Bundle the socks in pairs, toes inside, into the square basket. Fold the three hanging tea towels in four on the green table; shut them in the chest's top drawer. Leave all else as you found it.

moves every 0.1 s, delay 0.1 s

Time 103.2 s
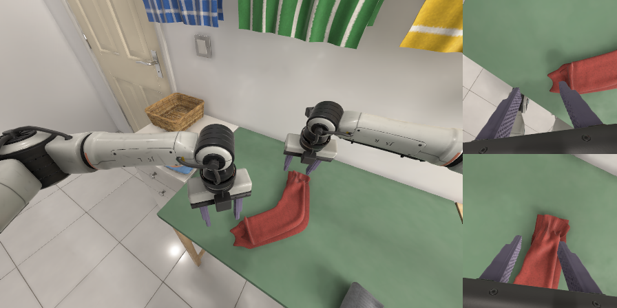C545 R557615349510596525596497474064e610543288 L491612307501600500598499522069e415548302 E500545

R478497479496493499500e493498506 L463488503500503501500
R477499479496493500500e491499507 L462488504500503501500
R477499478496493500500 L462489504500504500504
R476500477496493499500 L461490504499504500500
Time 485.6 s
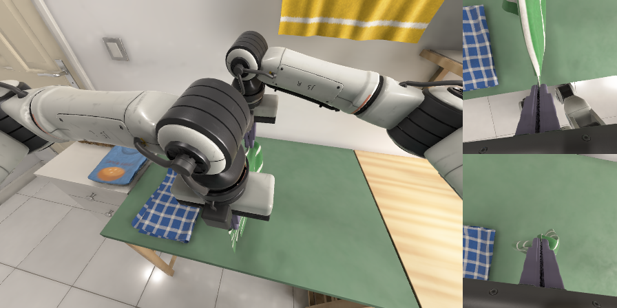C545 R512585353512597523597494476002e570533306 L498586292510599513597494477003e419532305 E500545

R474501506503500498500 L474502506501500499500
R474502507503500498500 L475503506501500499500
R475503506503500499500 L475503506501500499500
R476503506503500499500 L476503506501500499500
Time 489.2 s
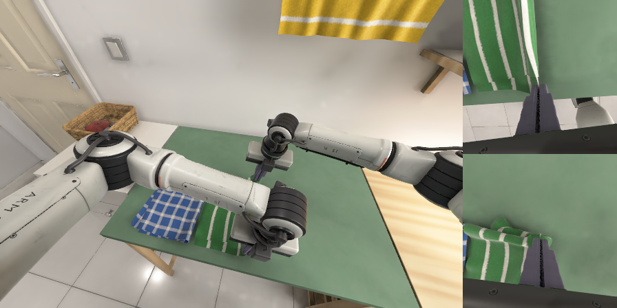C545 R527627350488598517597515480002e597556294 L513627289485599507596516478003e452553304 E500545

R518512496497500500500 L518512496498500499500
R518510496498500499500 L517510496498500499500
R516508496498500499500 L517508496498500499500
R510505498 L510504498
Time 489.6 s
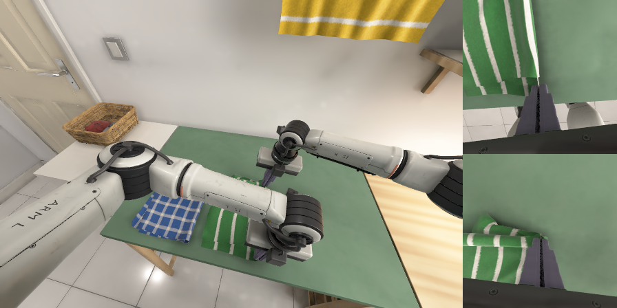C545 R535632348489598514597514480002e601557291 L521632288486599504596514478003e459556302 E500545

R504502500
hold
L500500499
hold
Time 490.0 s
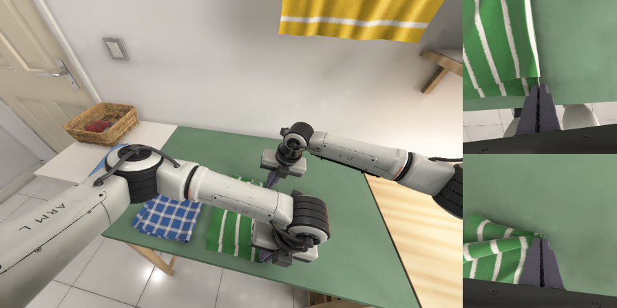C545 R536633347489599513597514479002e601557291 L523633287487599504596514478003e459556302 E500545

R501501500500500500510 L500500500500500500510
R502501500500500500508 L501501500500500500508
R503501500500500500518 L503501499500500500518
R504501500 L505501499
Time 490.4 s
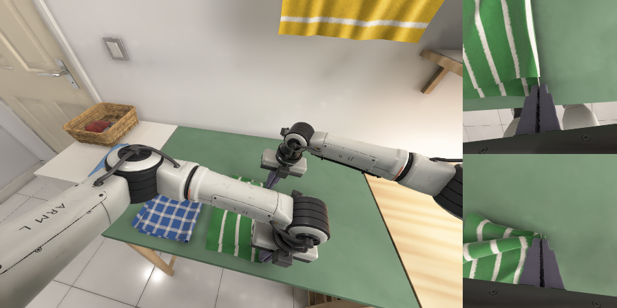C545 R537633347488598513597514480004e602557290 L523633287487599504597514478004e460556302 E500545

R504501499500500500519 L504500499500500500517
R503500499 L503500499
R503500499 L504500499
R505495499 L506495499
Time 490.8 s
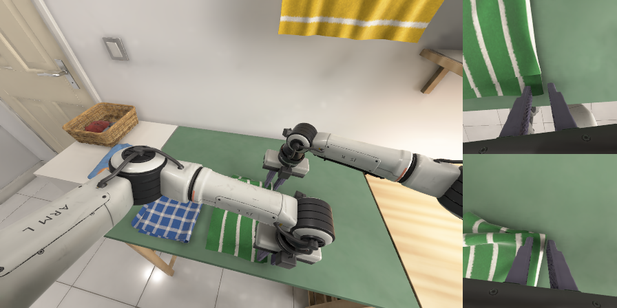C545 R539633347489599513597514479030e603557290 L525633287487599504596514478030e462556301 E500545

R508488498 L508488499
R507478498 L507479499
R505471499 L505472499
R504468499 L504468499
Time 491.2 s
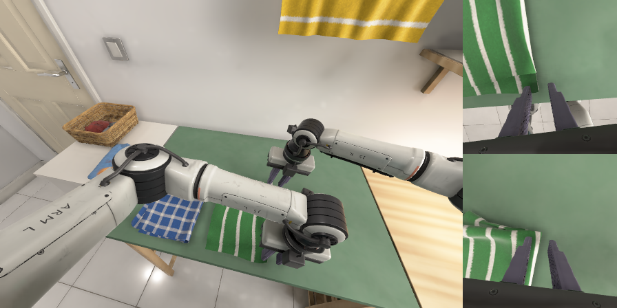C545 R541626346488598513597514480030e606553288 L528626286487599504597514478030e464552302 E500545

R504469499 L504468499
R503480499 L503479499
R501493500
hold
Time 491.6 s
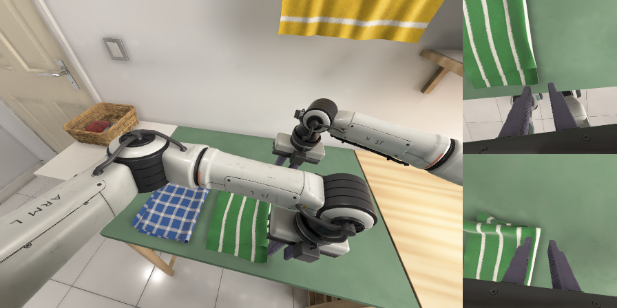C545 R543616346488598513597514480030e608550288 L529615286487599504596514478030e465548302 E500545

R500500500 L500500500
hold
R500500500 B500500493
B500500479
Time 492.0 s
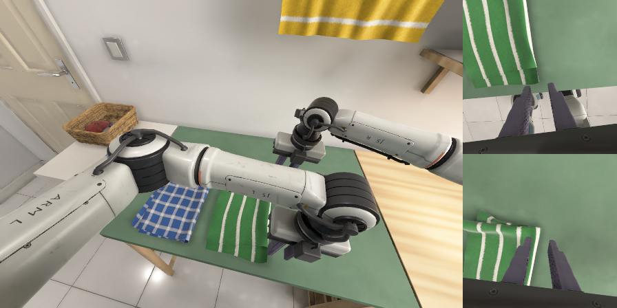C545 R543616346489599513597514480030e608550288 L529615286487599504596514478030e466548302 E500545

R501500500 B500500462
R502500500500501500500 L501500500 B500500448
B500500440
B500500436
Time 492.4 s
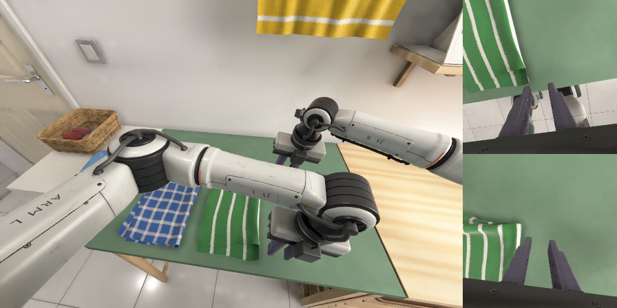C545 R543616346489599513597514479030e609550286 L529615286487599504596514478030e468548303 E500545

R500500499 B500500437
B500500444
B500500455
B500500469
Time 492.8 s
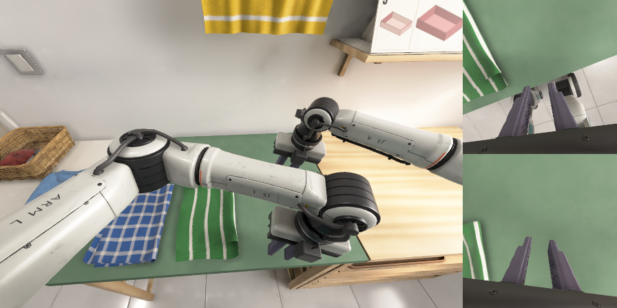C545 R543616346489599513597514479030e609550287 L529615286487599504596514478030e467548303 E500545

R499500501 B500500485
R498500501 B507500497
B520500501
B531500501
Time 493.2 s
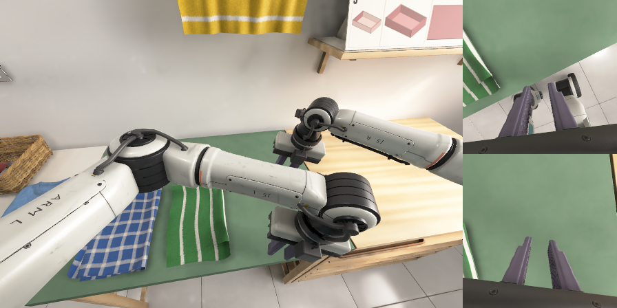C545 R543615346489598513597514479030e608550291 L529615286487599504596514478030e466548305 E500545

B532500500
B521500499
hold
hold
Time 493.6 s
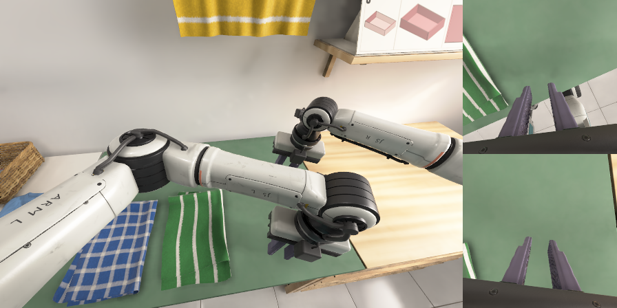C546 R543616346489599512597514479030e608550288 L529616285487599503597514478030e466548301 E500545

hold
hold
hold
hold
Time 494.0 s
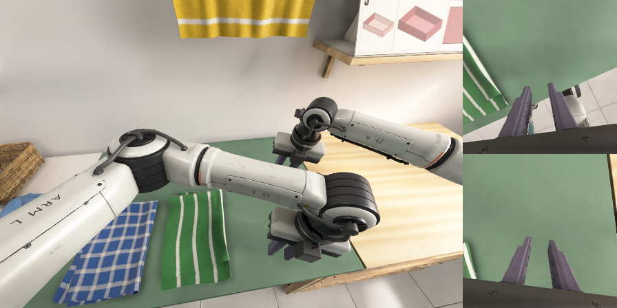C545 R543616346489599513597514479030e608550288 L529615286487599504597514478030e466548302 E500545

E500498
E500482
E500452
E500419
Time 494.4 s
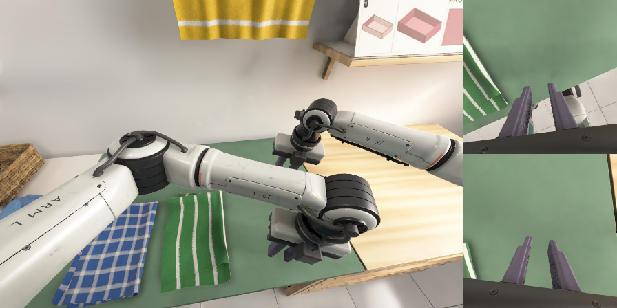C543 R543616345489599513597514479030e608550288 L529616285487599504597514478030e466549301 E500543

E500396
E500390
E500404
E500435
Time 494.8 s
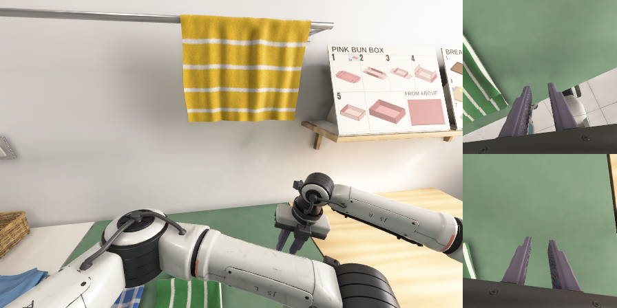C518 R543624342489599513597514479030e607558284 L529624281487599504597514478030e465557297 E500518

hold
hold
hold
hold
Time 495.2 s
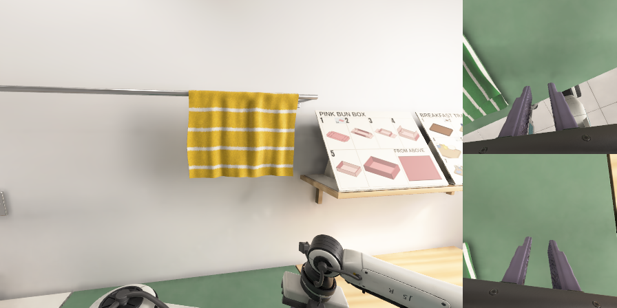C509 R542628341489599513597514479030e607562284 L529628281487599504597514478030e465560297 E500508

hold
hold
R500498502502496498500 L495498507502504500500
R501496504505491497503 L491496514505507501503
R501495505506490496500 L489495517506509501500
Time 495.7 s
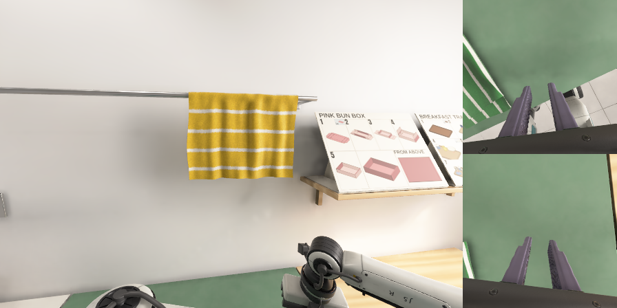C508 R543627342490598516598512486030e608561284 L527627284487599508595515474030e464558297 E500508

R502496505506490496505 L488495516506509501505
R501496506506489496500 L487495517507509500500
R501495506506489496506 L488494518507510500500
R502494505506489496500 L487494518507510501500
